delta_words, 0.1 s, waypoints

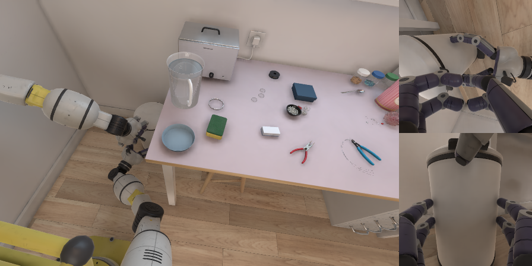R -285 1127 761, 44 -12 89, 90 0 -45, 179, tips 29 -103 236, 29 101 235, -29 105 235, -29 -104 235. L -320 1002 682, 3 89 46, -45 42 -79, 0, tips 0 0 235, 29 -18 173, -29 -18 173, -29 18 173. Camera 1333, 7 81 59, 100 -9 0

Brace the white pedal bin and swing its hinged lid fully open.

R left 1 up 1 away 1 tipaway 0 close 15t500500500i500494501m500492502r500510502 L right 8 away 19t500501499i500500500m500500500r500500500
